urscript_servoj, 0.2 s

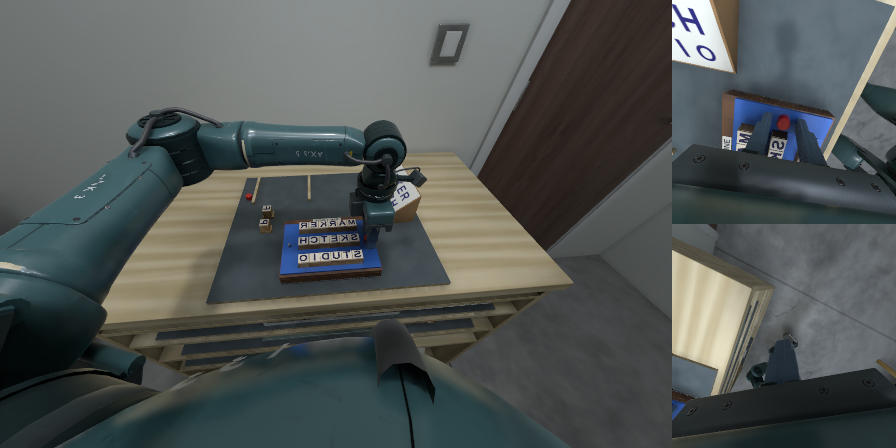R joints 109 88 -93 112 -83 104 60, 353 -431 159, 1 0 -100, -56 -83 -1, 0. L joints 90 18 -91 95 -91 88 4, 441 16 61, 1 0 -100, -95 -30 -1, 34. Torso joints 363. Base. Head 12 46. Camera 108 17 432, 68 15 -72, 21 -98 0
servoj([1.9023, 1.5289, -1.6149, 1.9580, -1.4503, 1.8215, 1.0426]) # right
rq_move(255) # right
servoj([1.5650, 0.3097, -1.5909, 1.6532, -1.5887, 1.5441, 0.0749]) # left
rq_move(177) # left
set_torso([0.363])
set_base([0.000, 0.000, 0.0000])
set_head([0.2148, 0.7983])

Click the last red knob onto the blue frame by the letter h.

servoj([1.5888, 0.3368, -1.5719, 1.6615, -1.5639, 1.5689, 0.0835]) # left
rq_move(171) # left
set_base([0.000, 0.000, -0.0004])
